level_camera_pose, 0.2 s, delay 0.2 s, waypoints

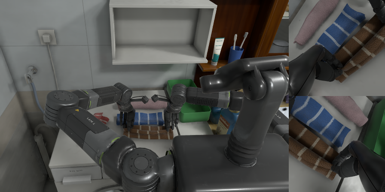R 138 747 786, -3 92 -39, -8 38 92, 0, tips 15 36 125, 19 52 126, 4 52 126, -13 49 122, -28 51 110. L -49 747 783, -2 92 -39, -20 -39 -90, 0, tips 15 -37 125, 23 -51 126, 4 -50 125, -13 -49 122, -28 -51 110. Base. Camera 786, 2 58 82, 100 -3 0
R534687447497592461492538592000t500500500i500500500m500500500r500500500l500500500 L488687446498592461480461410000t500500500i500500500m500500500r500500500l500500500 B500500500

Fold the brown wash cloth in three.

R534685444498597476492524597029t500488499i503518499m500516500r500517500l501517500 L487685443498597476480476405031t500513500i498482499m500482500r500483500l501482499
